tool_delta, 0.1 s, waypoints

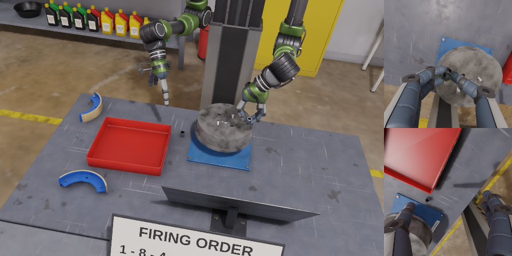R -73 793 1076, 1 100 0, -44 0 90, 126, tips 0 -73 146, 12 73 147, -12 73 147. L 263 765 911, -1 100 1, -100 -1 2, 9, tips 0 13 144, 12 -13 146, -12 -14 146. Base. Camera 1821, 5 67 74, 100 -7 0

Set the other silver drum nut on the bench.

R520529473499500500500t500498499i500501500m500502500 L533484501501501477491t500490496i500509497m500510496 B500501500
